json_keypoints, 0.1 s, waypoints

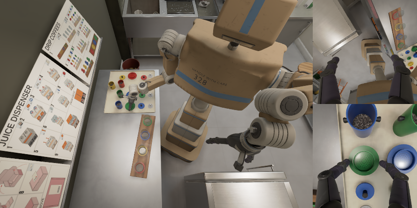R 199 -509 33, 11 -23 -97, -91 -42 0, 73, tips 0 -45 146, 0 44 147. L 384 143 559, 0 0 -100, 0 -100 0, 126, tips 0 75 146, 0 -74 147. Base. Camera 601 -48 1134, -41 -22 -89, -47 88 0
{"right": {"points": [185.8, -481.4, 148.7, 241.6, -489.7, 33.0, 157.1, -528.9, 32.5], "thumb": [0.0, -45.4, 146.1], "index": [0.0, 44.4, 146.8]}, "left": {"points": [383.9, 142.8, 678.8, 383.6, 69.9, 558.7, 383.5, 216.0, 558.9], "thumb": [0.0, 74.6, 146.0], "index": [0.0, -74.0, 146.6]}, "base": [0.0, 0.0, 0.000]}

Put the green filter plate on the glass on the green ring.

{"right": {"points": [185.8, -481.5, 141.5, 241.8, -489.2, 25.7, 157.4, -529.8, 25.5], "thumb": [0.0, -45.6, 146.1], "index": [0.0, 44.8, 146.8]}, "left": {"points": [383.9, 143.4, 678.9, 383.7, 70.4, 558.9, 383.7, 216.5, 558.9]}, "base": [0.3, 0.1, 0.001]}
